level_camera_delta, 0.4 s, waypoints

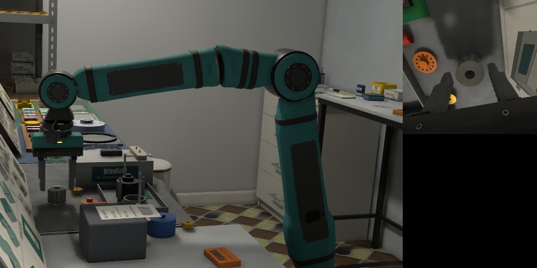R -311 422 1373, 0 100 0, -95 0 -32, 54. Base. Camera 465, 1 20 98, 100 -6 0

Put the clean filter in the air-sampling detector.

R500507500500500500500 B500500500
